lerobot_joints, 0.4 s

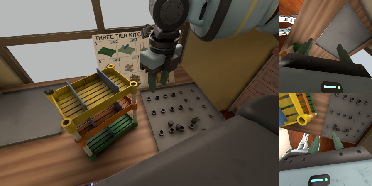R joints 128 50 -99 121 111 -92 53, 361 -212 273, 0 -1 -100, 29 -96 1, 42. L joints 113 49 -87 82 -84 102 -38, 520 339 275, 1 0 -100, 95 30 1, 80. Torso joints 503. Base. Camera 107 -33 545, 64 -29 -71, -41 -91 0
{"right_j1.pos": 128.3, "right_j2.pos": 50.1, "right_j3.pos": -99.2, "right_j4.pos": 121.2, "right_j5.pos": 110.9, "right_j6.pos": -91.8, "right_j7.pos": 53.3, "right_grip.pos": 38, "left_j1.pos": 113.2, "left_j2.pos": 48.6, "left_j3.pos": -87.3, "left_j4.pos": 81.8, "left_j5.pos": -83.9, "left_j6.pos": 102.4, "left_j7.pos": -38.3, "left_grip.pos": 73, "t1.pos": 503.0, "forward.pos": 0.0, "left.pos": 0.0, "turn_left.pos": 0.0}

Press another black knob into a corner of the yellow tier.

{"right_j1.pos": 120.8, "right_j2.pos": 62.9, "right_j3.pos": -104.7, "right_j4.pos": 130.0, "right_j5.pos": 98.4, "right_j6.pos": -87.5, "right_j7.pos": 41.5, "right_grip.pos": 38, "left_j1.pos": 113.0, "left_j2.pos": 48.6, "left_j3.pos": -87.4, "left_j4.pos": 81.6, "left_j5.pos": -84.0, "left_j6.pos": 102.3, "left_j7.pos": -38.4, "left_grip.pos": 73, "t1.pos": 503.5, "forward.pos": 0.1, "left.pos": 0.0, "turn_left.pos": 0.0}
